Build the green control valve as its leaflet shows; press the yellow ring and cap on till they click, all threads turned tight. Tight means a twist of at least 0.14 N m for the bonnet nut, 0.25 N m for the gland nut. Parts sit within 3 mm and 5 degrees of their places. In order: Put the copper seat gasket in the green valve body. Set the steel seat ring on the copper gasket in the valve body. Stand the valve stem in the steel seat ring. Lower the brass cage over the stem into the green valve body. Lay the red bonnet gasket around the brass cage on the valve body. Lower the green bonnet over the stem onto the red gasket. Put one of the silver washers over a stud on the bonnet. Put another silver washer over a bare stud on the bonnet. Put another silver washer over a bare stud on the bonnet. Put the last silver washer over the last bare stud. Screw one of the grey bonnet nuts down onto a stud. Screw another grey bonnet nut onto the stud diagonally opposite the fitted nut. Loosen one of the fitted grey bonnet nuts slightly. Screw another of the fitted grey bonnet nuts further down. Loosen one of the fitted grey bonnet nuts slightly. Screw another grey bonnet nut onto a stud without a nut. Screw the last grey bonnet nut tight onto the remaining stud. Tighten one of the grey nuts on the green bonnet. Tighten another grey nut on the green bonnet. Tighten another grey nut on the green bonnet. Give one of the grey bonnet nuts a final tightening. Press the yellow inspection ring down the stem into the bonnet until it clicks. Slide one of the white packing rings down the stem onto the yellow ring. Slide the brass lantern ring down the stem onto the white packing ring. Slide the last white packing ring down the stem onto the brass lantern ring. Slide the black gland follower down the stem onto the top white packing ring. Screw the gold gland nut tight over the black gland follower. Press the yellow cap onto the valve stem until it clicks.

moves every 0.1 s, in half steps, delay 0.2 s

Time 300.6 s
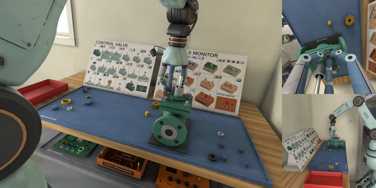C524 R531552385500600500592500540014t500484647i513506647m487507646e478450329

R500500500500404500500t500504500i496499500m503498500
R500500500500396500500t500505500i496499500m503498500
R500500500500400500500
R500500500500428500500t500500499i500499500m504497500
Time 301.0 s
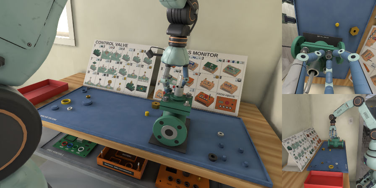C524 R531552385500600500559500581024t500479647i517510647m483510646e478450329

R500500500500466500500t500504498i495496497m504497498
R500500500500518500500t500508496i490494494m508495495
R500500500500564500500
R500500500500592500500i491495496m507496496
